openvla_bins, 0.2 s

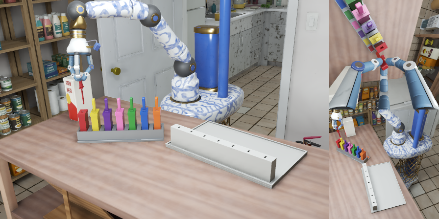R -326 -123 1356, 1 99 12, -86 7 -51, 9, tips 0 -12 146, 11 6 145, -11 6 146. Base. Camera 1611, -4 -92 -38

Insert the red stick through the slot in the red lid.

128 135 118 124 126 128 0 128 128 128 128 128 128 128 128 128 128 128 128
